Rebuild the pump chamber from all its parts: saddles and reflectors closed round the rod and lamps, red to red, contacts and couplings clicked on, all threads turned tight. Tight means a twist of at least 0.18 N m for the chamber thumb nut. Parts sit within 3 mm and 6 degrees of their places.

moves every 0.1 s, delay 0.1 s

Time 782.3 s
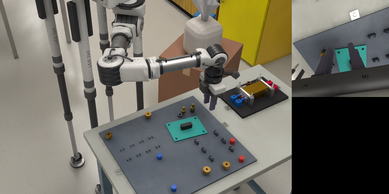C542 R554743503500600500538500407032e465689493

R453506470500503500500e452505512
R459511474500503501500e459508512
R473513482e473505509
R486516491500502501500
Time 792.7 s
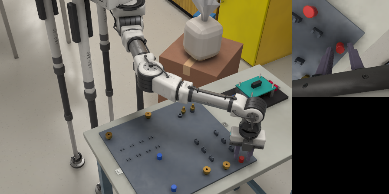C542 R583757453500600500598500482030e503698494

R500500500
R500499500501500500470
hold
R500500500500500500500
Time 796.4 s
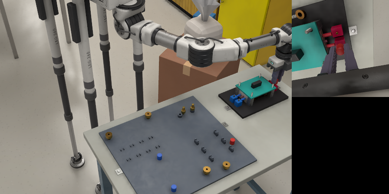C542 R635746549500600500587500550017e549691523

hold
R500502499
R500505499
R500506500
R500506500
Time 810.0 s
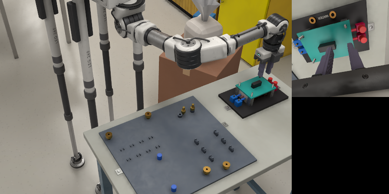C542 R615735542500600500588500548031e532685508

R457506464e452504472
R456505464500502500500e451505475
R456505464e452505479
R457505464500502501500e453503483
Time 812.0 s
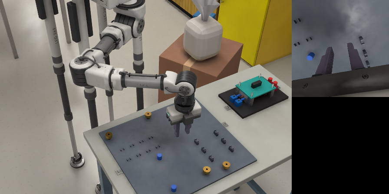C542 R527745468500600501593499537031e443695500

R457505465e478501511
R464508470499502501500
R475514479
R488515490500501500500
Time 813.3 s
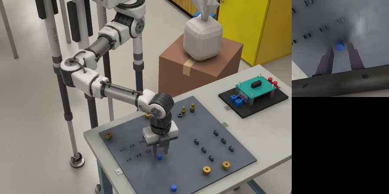C542 R511755455501600501594499534031e435700504

R500508500
hold
hold
R500500500500500500470
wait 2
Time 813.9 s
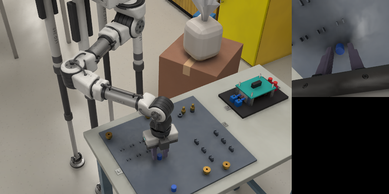C542 R511757455501600501594499534031e435701504

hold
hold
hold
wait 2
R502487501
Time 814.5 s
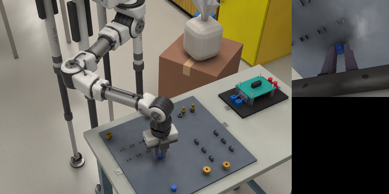C542 R511757455501600501594499534016e435701504

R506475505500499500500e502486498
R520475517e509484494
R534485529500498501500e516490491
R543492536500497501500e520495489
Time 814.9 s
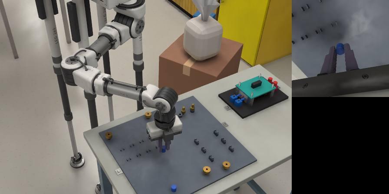C542 R518749462500600500594500535018e438697502

R544494537500497500500e523495488
R544495537500497499500
R544493537
R544495537501498500500e533499487
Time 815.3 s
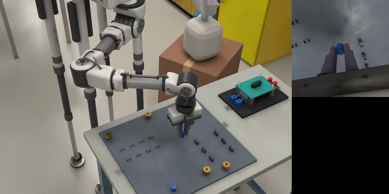C542 R536746477500600500592500539016e449695497

R544495537501497500500e537496488
R544495537500497500500
R544495538500497500500
R544495537500497500500
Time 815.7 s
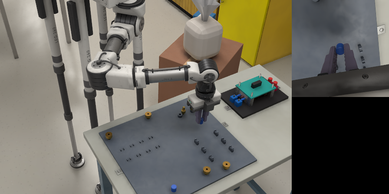C542 R554744492500600500590500543016e465694493

R545494537
R544494537500498499500e546491498
R544494537500497499500e547488500
R544495537500497500500e550491503
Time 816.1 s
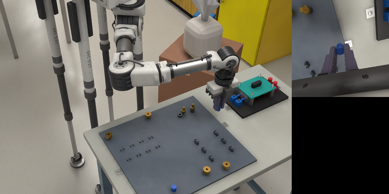C542 R572742507500600500589500546016e484692491

R544494537500497500500e550494505
R542499536e549498508
R538501532500498499500e542499509
R526512522500498499500
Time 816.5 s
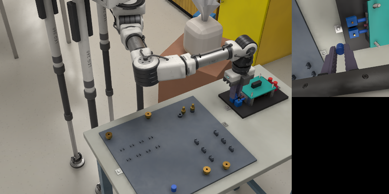C542 R589741522499600500587501549016e504690494

R514519511
R504516504
hold
hold
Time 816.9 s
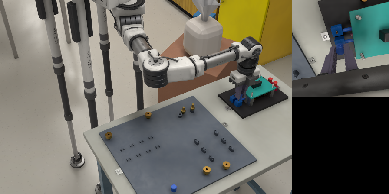C542 R593746525500600500587500550016e508693495

hold
R500500500
R500502500
R500504500
R500506500
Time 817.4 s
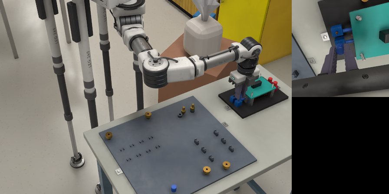C542 R593747525500600500587500550016e508693495

R500506500
R500506500
R500506500
R500506500
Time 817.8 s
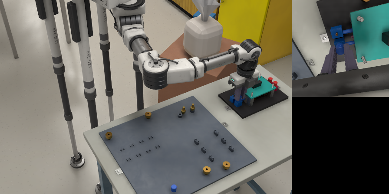C542 R593749525500600500587500550016e508695495

R500506500501500500500
R500508500
R500510500
R500512500500500501500
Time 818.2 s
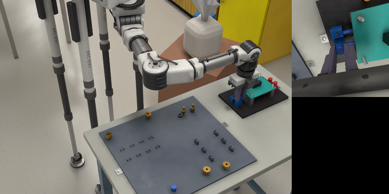C542 R593750525501600501587499550016e508696495

R500514500
R500514500
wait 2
R500510500
R500506500e501497500
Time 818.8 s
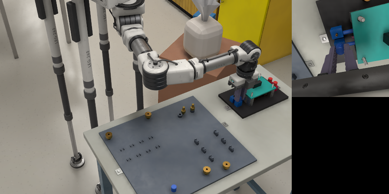C542 R593750525500600500587500550016e508696495

R500502500
R500499500
R500498500
hold
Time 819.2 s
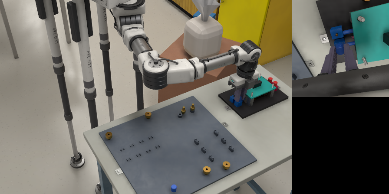C542 R593750525500600501587500550016e508695495

hold
R500500500
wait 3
R500500500500500500510
R500500500500500500508
hold
hold
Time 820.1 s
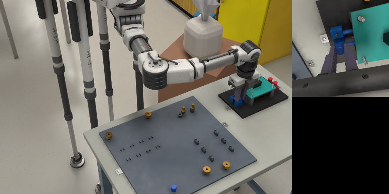C542 R593750525500600501587499550020e507695495

hold
hold
R499495499
R498482497
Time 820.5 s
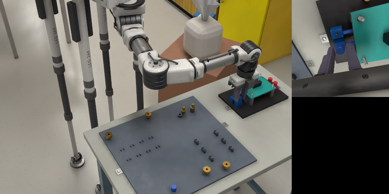C542 R593749524500600501587500550024e508694495

R493474489500501500506
R481481473500503500500
R471493458500504500500e464495492
R466501452500505501500e458500492
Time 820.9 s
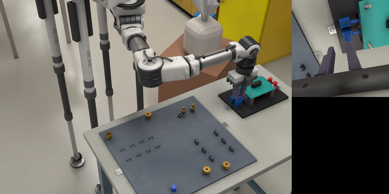C542 R586742515500600501588499547031e499691493

R466502451500505501500e459502494
R467502452500504500500e460503496
R467504452500504500500e463503498
R466503452500505500500e465500500
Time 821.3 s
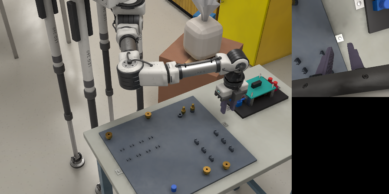C542 R572743495500600501591499541030e483692491

R466502451500505500500
R466502451499504500500
R467502452499504500500e475501502
R467503452500505501500e480501502
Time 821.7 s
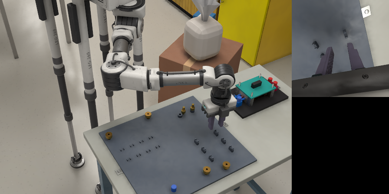C542 R559744475501600501594499535030e470693492

R467503452500505501500e481499503
R467504452500504500500e483500503
R466503452499504500500
R467501452499505500500
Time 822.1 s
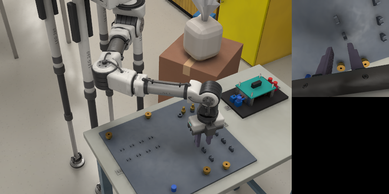C542 R545745456500600501596499529030e464693493

R467502452500505500500
R467502452500504500500e499498500
R466503452500504500500e501497500
R466502452499505500500e505498499
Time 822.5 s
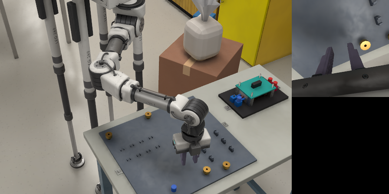C542 R531746436500600502597499523030e463693493

R471505457499505500500e511501497
R480512469499504501500
R489514482
R495509493499501500500
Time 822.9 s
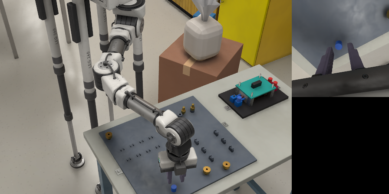C542 R522750422500600501598500518030e466695492

hold
hold
hold
R501501500
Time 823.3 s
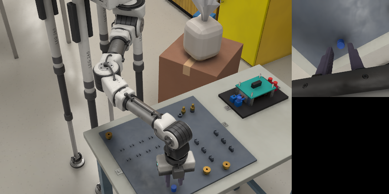C542 R522751422500600500599499517030e466696493

hold
R501501500
hold
R501500500
R501500500
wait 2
R500505500
R500511500
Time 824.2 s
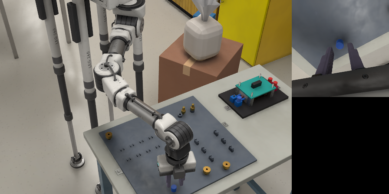C542 R522751422501600500599499517030e466696493

R500515500
R500515500
R500510500
hold
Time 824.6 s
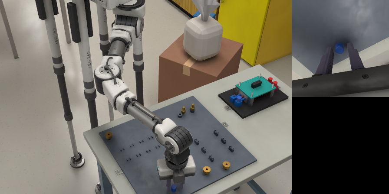C542 R522757422501600501599499517030e466699493

hold
R500500500500500500470
hold
hold
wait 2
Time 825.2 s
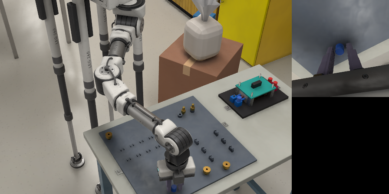C542 R522757422501600501599499517017e466699493

hold
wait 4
R499499500
hold
hold
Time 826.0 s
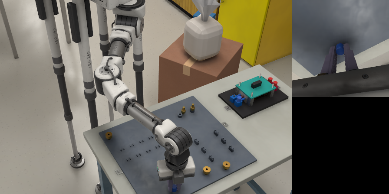C542 R522757422501600500599499517016e466699493

hold
R501487502
R504476506500499500500e497485500
R513475521500498500500
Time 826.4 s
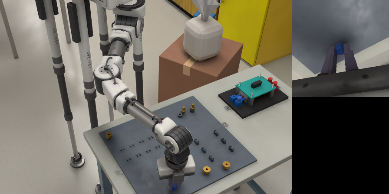C542 R523752423501600500598499518016e466696493

R523485537500496500500
R529493546501496500500
R530496548501496500500e493499501
R530496549501496500500e495497502
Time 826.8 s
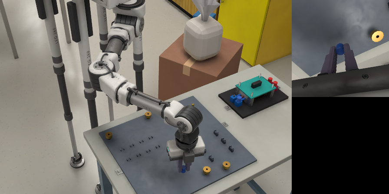C542 R533748439500600500597500523016e461695494

R530495549500495500500e499498500
R530496549501495500500
R530496548501496500500
R530496548501496500500
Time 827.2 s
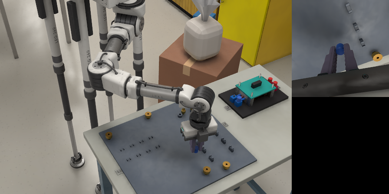C542 R545746459500600500596500529016e462695493

R530495548500496500500
R530496548500496500500
R530496548500496500500
R530495548501495500500
